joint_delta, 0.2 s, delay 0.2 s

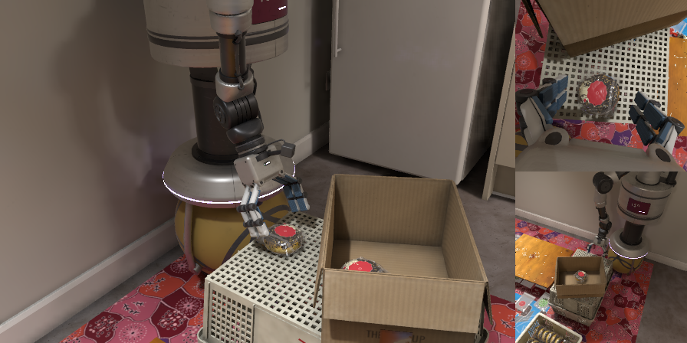R joints 48 110 87 153 42 -17, 322 -205 389, 46 -5 -89, -11 -99 0, 116. Torso joints 13. Camera 839 -928 964, -55 70 -45, 80 60 -4

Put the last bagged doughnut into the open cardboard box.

R501498490473485497500
